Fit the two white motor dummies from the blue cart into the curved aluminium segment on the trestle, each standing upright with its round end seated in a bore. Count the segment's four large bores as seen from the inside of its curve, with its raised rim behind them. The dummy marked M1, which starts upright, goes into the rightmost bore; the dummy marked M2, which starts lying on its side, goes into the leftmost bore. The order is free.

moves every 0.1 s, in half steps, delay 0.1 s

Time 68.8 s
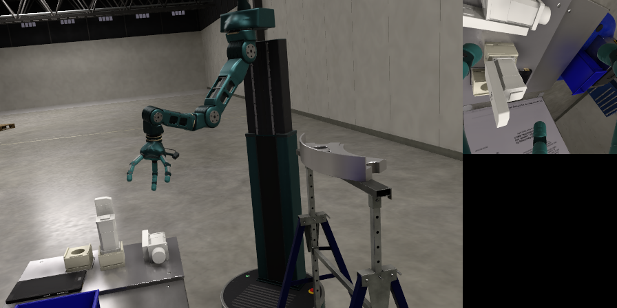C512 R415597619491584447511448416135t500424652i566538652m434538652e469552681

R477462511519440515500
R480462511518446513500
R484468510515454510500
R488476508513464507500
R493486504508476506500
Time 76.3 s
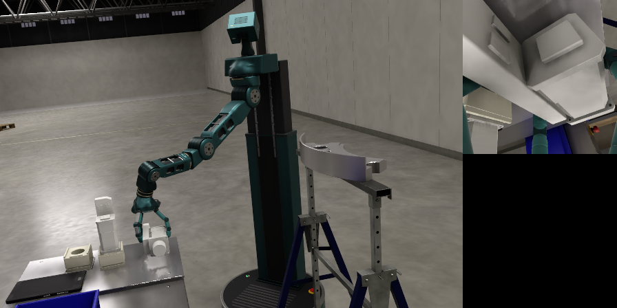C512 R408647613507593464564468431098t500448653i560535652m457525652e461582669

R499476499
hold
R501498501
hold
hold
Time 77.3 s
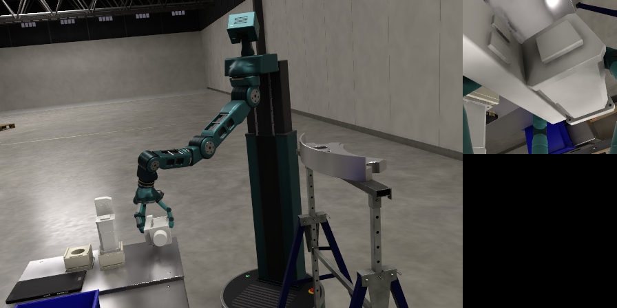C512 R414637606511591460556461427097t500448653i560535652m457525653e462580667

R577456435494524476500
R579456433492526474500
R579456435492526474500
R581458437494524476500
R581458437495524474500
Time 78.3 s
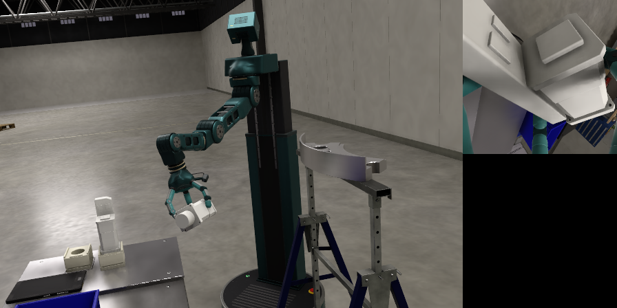C512 R457614571524577441495440420097t500448653i560535652m457525652e472563650

R583446451496522473500
R585442455498522472500
R584440458501522472500
R584436464502520473500
R586434468502520473500
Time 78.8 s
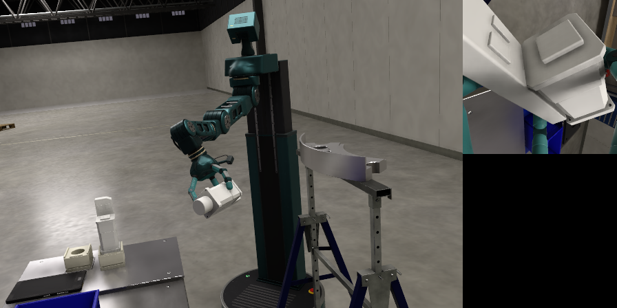C512 R480599558529570435463445425097t500448653i560535652m457525652e480553644

R586432474504518472500
R584430478505516470500
R584428484508516470500
R585426488509514469500
R584426492511514471500
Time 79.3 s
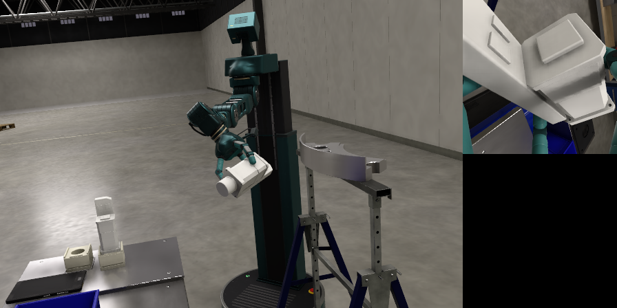C512 R503580551535565433439462431097t500448653i560535652m457525652e488548641

R582426496511512471500
R585426502512510469500
R583424506515510469500
R583424509515508472500
R583428512515508472500
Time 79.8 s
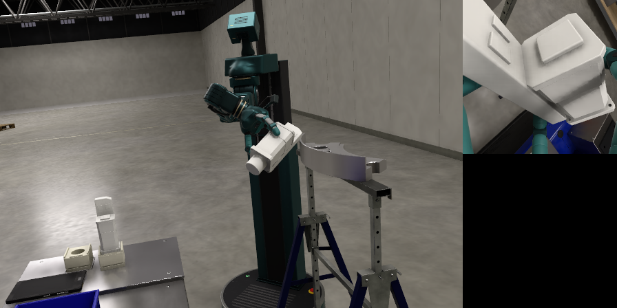C512 R529558551547562438424493436097t500448653i560535652m457525652e498541638

R585428513513508471500
R587432516513506471500
R589434518515506472500
R589436521516506471500
R590438522515506469500
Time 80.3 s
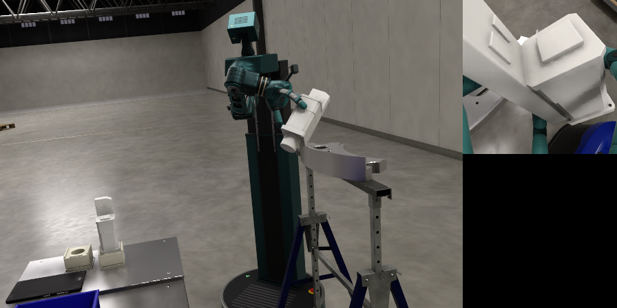C512 R553540555559557443422523443097t500448653i560535652m457525652e508541637

R589446523516506468500
R584454522518506466500
R574466520519506468500
R562480516519506468500
R551494510519508468500
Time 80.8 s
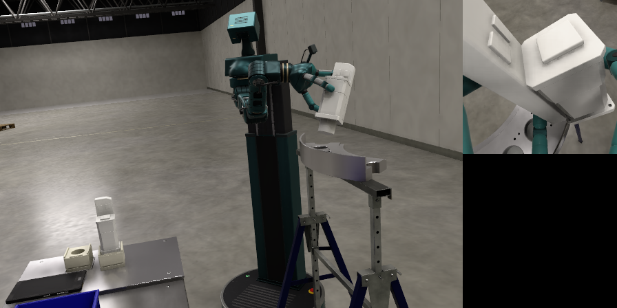C512 R574530560570548448429552453097t500448653i560535652m457525652e516545637

R537512504519508468500
R527526499518508469500
R514540495518510472500
R506546492516510476500
R502546493510508485500
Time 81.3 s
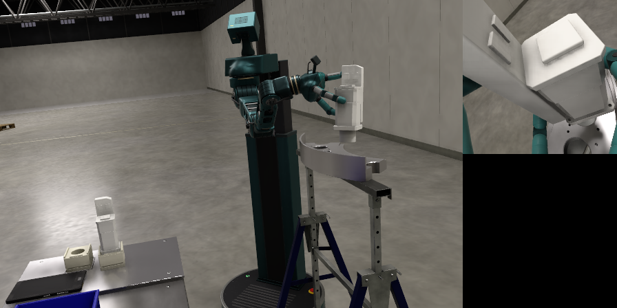C512 R582536560578537449444577470097t500448653i560535652m457525652e521559640

R499538496506504492500
R497522500
hold
hold
hold
hold
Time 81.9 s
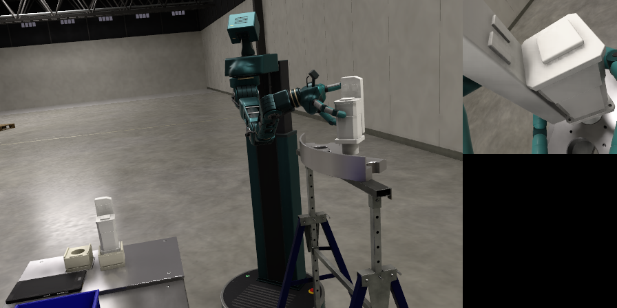C512 R582543559579535449448581475097t500448653i560535652m457525652e521567642

hold
hold
R500496503
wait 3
R500502500
R500506500
R501506501
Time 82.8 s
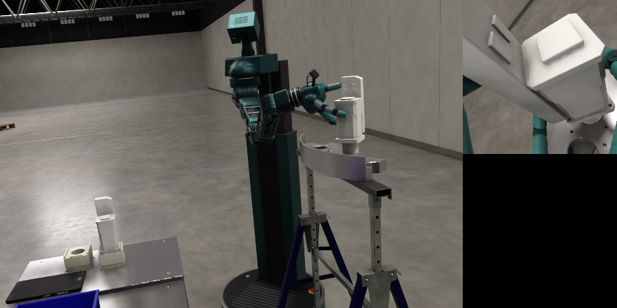C512 R582542559579535449448581475097t500448653i560535652m457525652e521567642

R500506503
R500506503501500501500
R499508501
R501508501
R501508501
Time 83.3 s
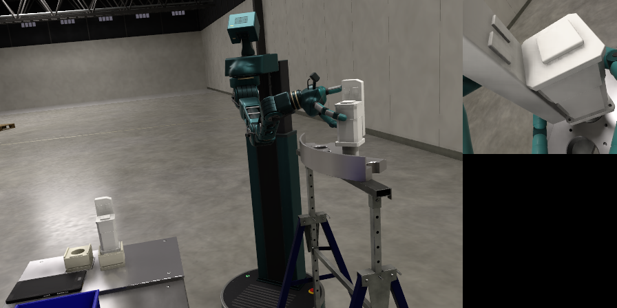C512 R582545559578536449447581475097t500448653i560535652m457525652e521568643

R501506501
R499506501
R499508501
R499508501
R499510501
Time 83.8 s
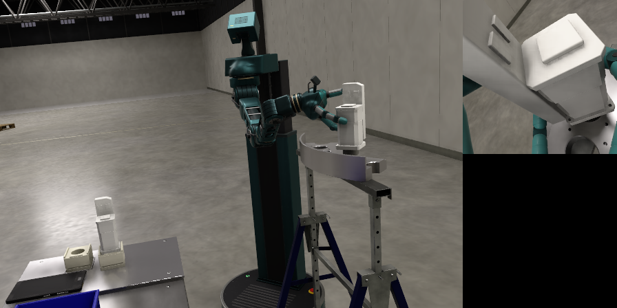C512 R582547559578536449447581475097t500448653i560535652m457525652e521569643

R500508503
R499508501
R500508500
R499508501
R499508501
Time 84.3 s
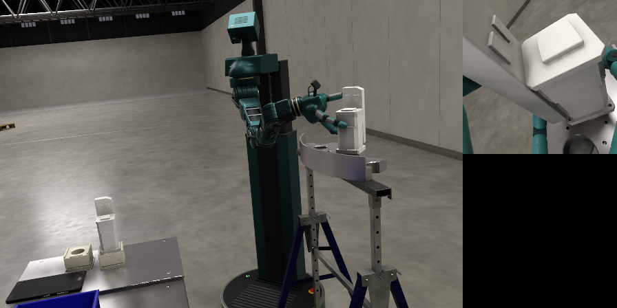C512 R582550559578536449447581476097t500448653i560535652m457525652e521571644

R499508501
R499510501
R499508501
R499508501
R499508501
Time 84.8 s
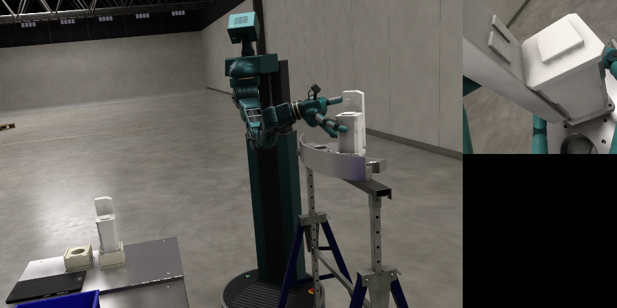C512 R582553559578536449447581476097t500448653i560535652m457525652e521573644

R499508501
R500508500
R500508500
R500508503
R500508503
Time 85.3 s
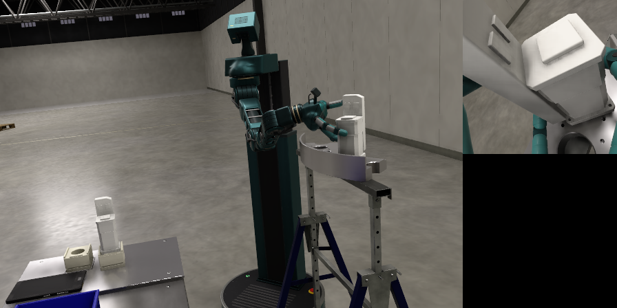C512 R582556559578536449447581476097t500448653i560535652m457525652e521574645

R499506501
hold
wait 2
Rt500510499i463479497m522487495
Rt500496501i479488502m505497501
Rt500481500i499499502m485509501
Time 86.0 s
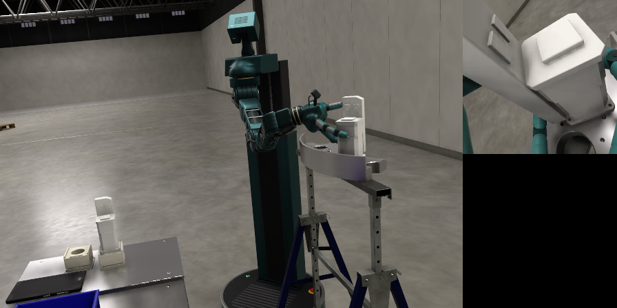C512 R582557559578535449447581475098t500448653i560535652m456525653e521574645

Rt500477500i506503501m478513500
Rt500479498i507504500m476514498
R501502499t500486498
Rt500495499i502501499m495503499
Rt500499500m501500500
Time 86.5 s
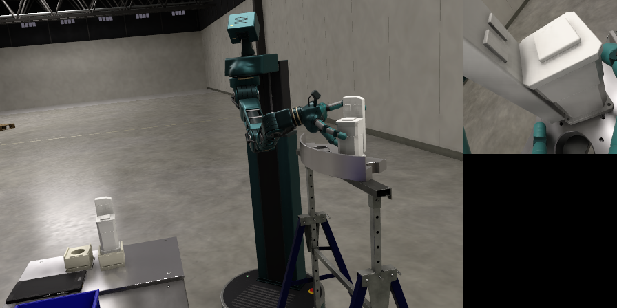C512 R582558559578536449447581475139t500422652i567538653m432539652e521574645

Rt500503500
hold
R493494504
R483480511
R468466522500502503500
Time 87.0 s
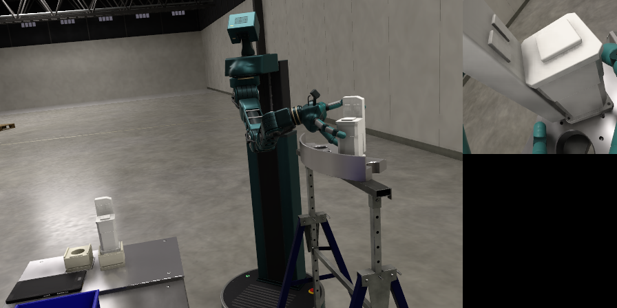C512 R581556559578536449447581475136t500424652i566538652m434538652e520575645

R457456536497502506500
R445454552497504508500
R436454566497510511500
R429460573497514514500
R423470576498520516500
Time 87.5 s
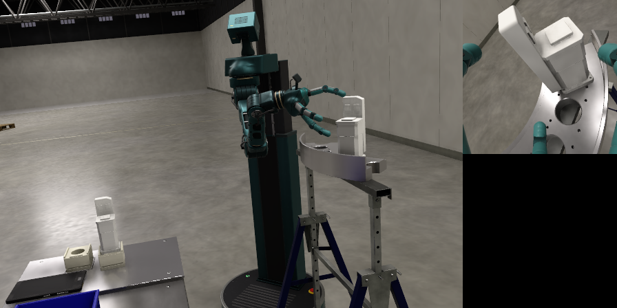C512 R567545572572540443440576477136t500424652i566538652m434538652e515580648

R416478569500524514500
R409484559502526514500
R403492546505526514500
R396498533508526514500
R392506520508526514500
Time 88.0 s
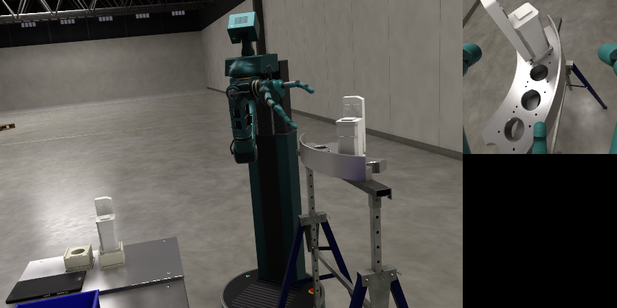C512 R543541588551549430427568494136t500424652i566538652m434538652e504586652

R391512510510526516500
R391518507510526516500
R394524507510526516500
R395532509510526516500
R399538510511528514500
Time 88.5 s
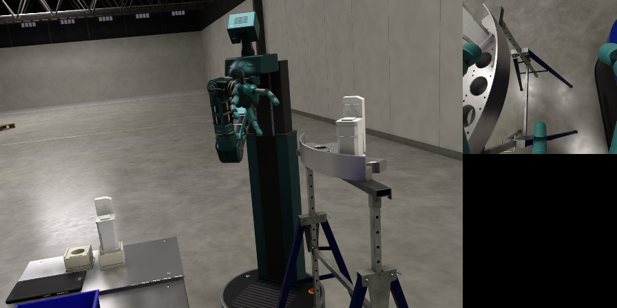C512 R513546592526561425420557518136t500424652i566538652m434538652e490585654

R401542512508528514500
R402544513508528514500
R401546515508528514500
R401544515507528513500
R401544515508528512500
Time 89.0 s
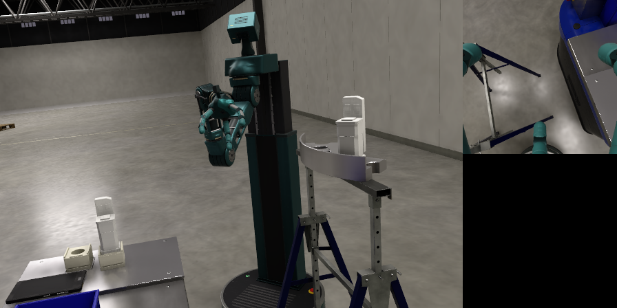C512 R485558596499568427421544543136t500424652i566538652m434538652e481589661

R402544513508526512500
R401542515508526512500
R401542515510526513500
R399542516510526513500
R401542517510526513500
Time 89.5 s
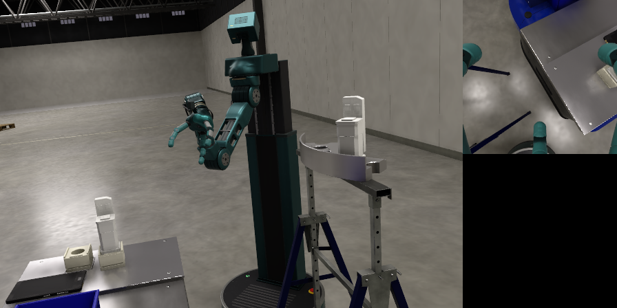C512 R454571601472572437431531566136t500424652i566538652m434538652e474595670

R401542517508526512500
R401542517508526512500
R400542520510526513500
R402544522508526514500
R402544522508526514500
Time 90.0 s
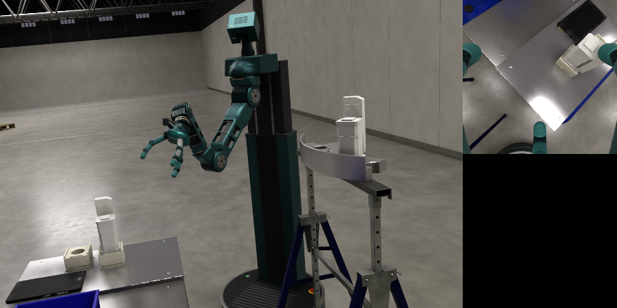C512 R429581606453573451445519581136t500424652i566538652m434538652e471597676

R402542522510528513500
R402542522510526513500
R402544522510526513500
R406544520508524514500
R415542518507520513500
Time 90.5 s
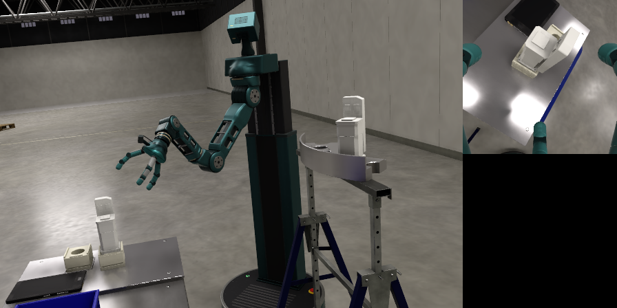C512 R400594614433569473466505594136t500424652i566538652m434538652e468599680

R428538514507516510500
R443532507504510507500
R466522502501506504500
R486510500
hold
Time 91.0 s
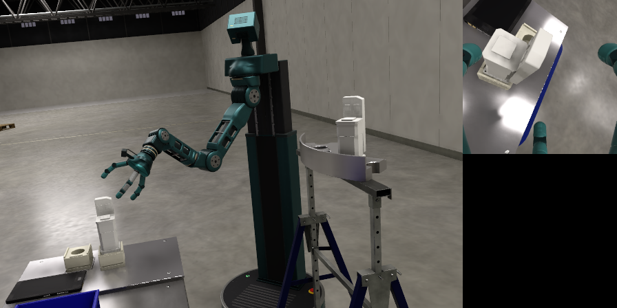C512 R387602616428567482475499597136t500424652i566538652m434538652e466598681

hold
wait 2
R501500499
R503502497
hold
hold
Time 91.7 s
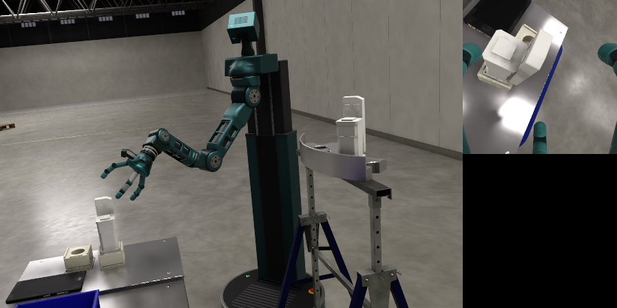C512 R387602616428567482475500597136t500424652i566538652m434538652e466598681

hold
R489510494t500505500i495497500m505497500
R478520488499500499500t500511500i490494500m510494500
R469528485t500511500i489494500m511494500
R464534485t500508500i489494500m511494500
